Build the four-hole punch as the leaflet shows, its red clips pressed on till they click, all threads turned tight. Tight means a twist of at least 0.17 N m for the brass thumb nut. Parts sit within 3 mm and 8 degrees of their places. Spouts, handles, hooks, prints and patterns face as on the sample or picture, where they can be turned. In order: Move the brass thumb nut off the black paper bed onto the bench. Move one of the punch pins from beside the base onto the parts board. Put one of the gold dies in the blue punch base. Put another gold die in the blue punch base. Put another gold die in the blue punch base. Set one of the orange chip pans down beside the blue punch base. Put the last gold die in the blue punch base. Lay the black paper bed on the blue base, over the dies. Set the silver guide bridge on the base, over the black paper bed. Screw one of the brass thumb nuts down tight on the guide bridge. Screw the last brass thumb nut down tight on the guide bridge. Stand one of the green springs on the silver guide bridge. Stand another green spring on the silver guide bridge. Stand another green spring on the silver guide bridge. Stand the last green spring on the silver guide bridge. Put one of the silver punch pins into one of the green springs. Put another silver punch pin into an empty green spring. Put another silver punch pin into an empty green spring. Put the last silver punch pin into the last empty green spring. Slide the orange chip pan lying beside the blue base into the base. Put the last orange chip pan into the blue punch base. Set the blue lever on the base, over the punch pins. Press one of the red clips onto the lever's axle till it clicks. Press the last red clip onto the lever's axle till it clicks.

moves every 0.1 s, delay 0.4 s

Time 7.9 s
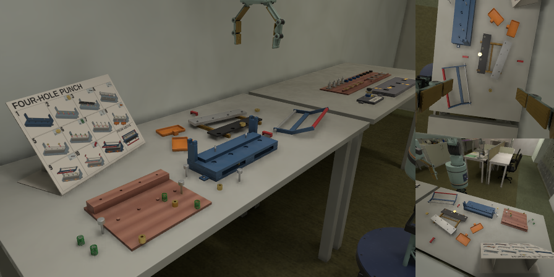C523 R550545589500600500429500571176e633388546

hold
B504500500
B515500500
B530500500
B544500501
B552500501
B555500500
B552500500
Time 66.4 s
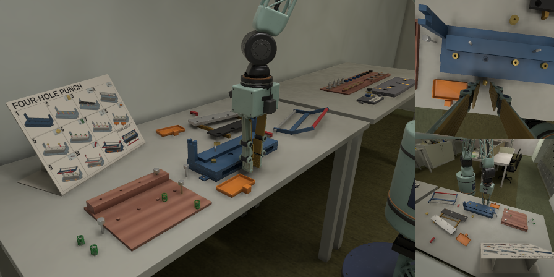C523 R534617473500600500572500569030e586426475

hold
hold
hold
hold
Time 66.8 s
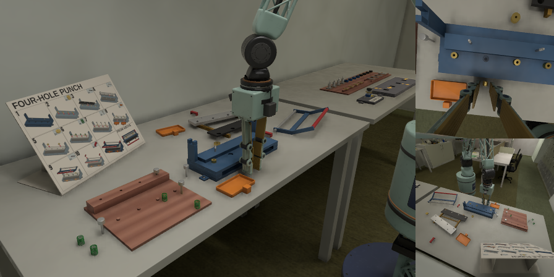C523 R534617473500600500572500569030e586427475

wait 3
R500495500
R500490500
R500489501498500498500
R500491501495500495500
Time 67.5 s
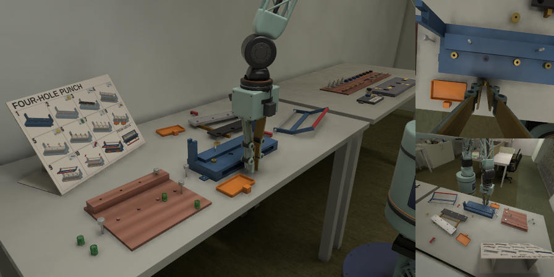C523 R534617473500600500572500569014e586427475

R499487502489500489500
R499482503483500484500
R495482507479500480500
R493484511477500479500
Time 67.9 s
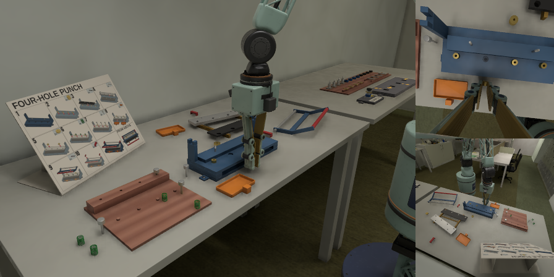C523 R534613474503600497572500569014e588425476

R491489515477501479500
R491494517478501480500
R490499518479500481500
R491501518480500482500
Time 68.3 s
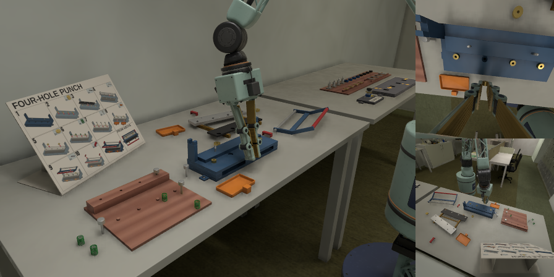C523 R533606476527592473572499569014e580433491

R492502517481501482500
R493504514483501484500
R495507510486500486500
R498509506490500490500
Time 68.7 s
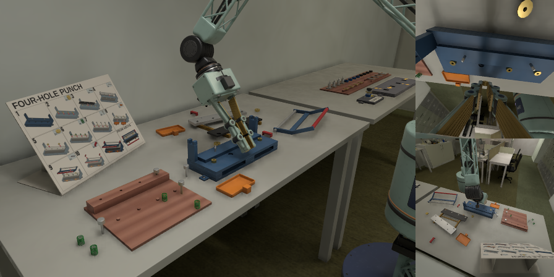C523 R529604483549571449572500569014e563455508

R499509502494500494500
R500508500
R501507500
hold
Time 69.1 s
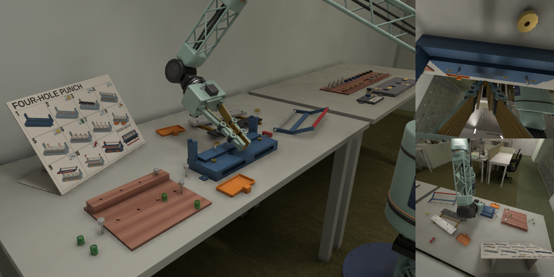C523 R526606488560549437572500569014e551476519

R500501500
hold
hold
hold
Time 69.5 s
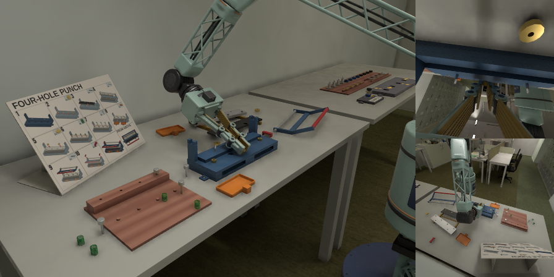C523 R527608488561546436572500569014e550481520

R500500500500500500512
hold
hold
hold
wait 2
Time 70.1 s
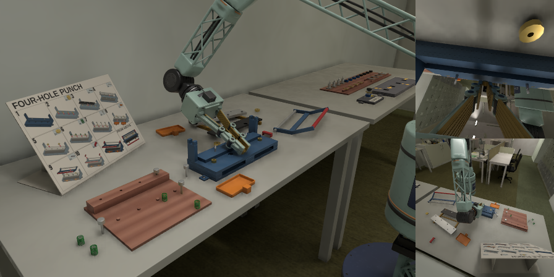C523 R527608488561547436572500569014e550480519

R500497500
R500491500
R500487500501500501500
R500488500502500502500
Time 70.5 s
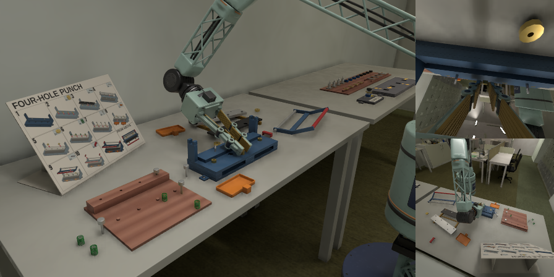C523 R527608488561547436572500569026e550480519

R501492500505500506500
R501495500511500512500
R501495499517500517500
R501496498520499519500
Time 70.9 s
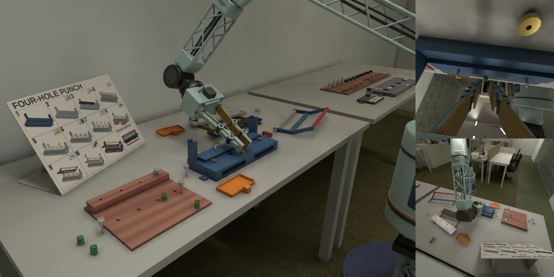C523 R527604488560549437572500569026e552476519

R501497498520499519500
R502496498521499520500
R502496498522499521500
R502495498522499521503
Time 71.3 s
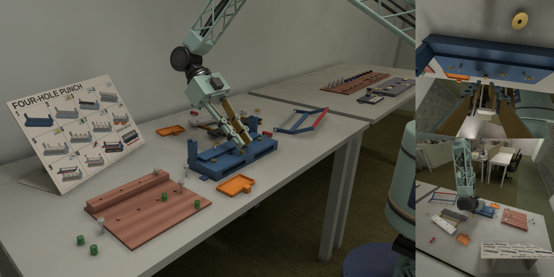C523 R527603488548571449572501569026e563455511

R502496498523499521500
R502496498522499521500
R502496497518499517500
R501499498513499511500
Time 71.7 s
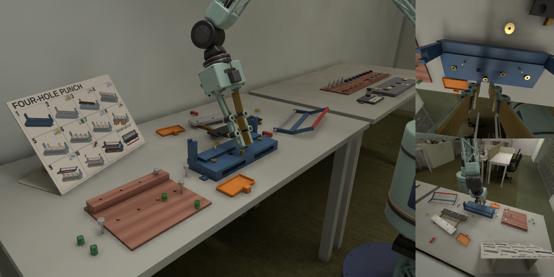C523 R528602487525593473572501570026e581432497

R499504499507499505500
R499507500
R500507501501500500500
hold
